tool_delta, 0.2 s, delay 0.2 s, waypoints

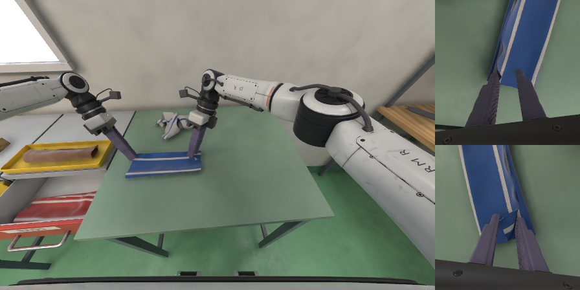R -93 428 348, -32 89 -32, 32 42 85, 26. L -320 426 333, 37 89 -26, 46 -42 -78, 26. Base. Head 0 48. Camera 1315, 0 74 67, 100 0 0

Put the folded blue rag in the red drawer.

R504491480500500500500 L503509480500500500500 B500500500
